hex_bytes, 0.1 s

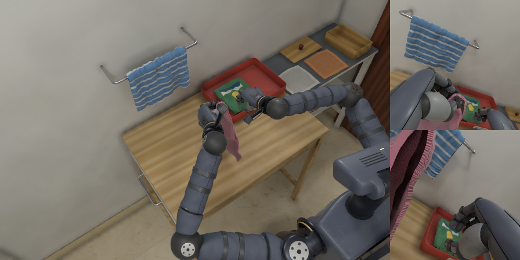R 114 1001 826, -19 93 32, -46 -37 80, 21, tips 15 28 124, 21 65 125, 4 64 125, -12 65 122, -28 67 110. L 20 872 720, 53 48 70, 80 0 -60, 0, tips 19 -48 121, 21 -59 126, 4 -51 123, -13 -50 122, -27 -52 109. Base. Camera 2099, -7 81 58, 100 8 0

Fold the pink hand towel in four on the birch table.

7B27E880980F83D7EAB9380080080080280D80280080C80280080D80080080D80085C80A7CC800800800FF0800800800800800800800800800800800800800800800800800800
